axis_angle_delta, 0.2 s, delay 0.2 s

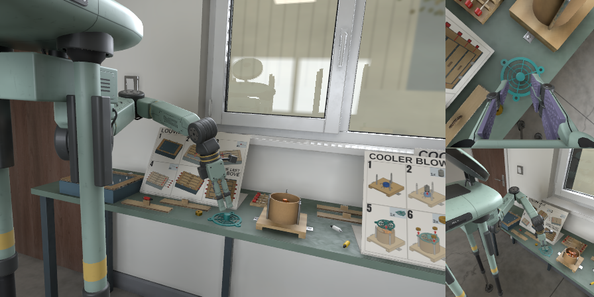R 498 -287 802, 20 -25 -95, -77 -63 0, 42. Base. Camera -302 -538 1114, 94 30 -16, 32 -95 6

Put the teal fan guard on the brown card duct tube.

position: 0.6 -1.0 -2.7
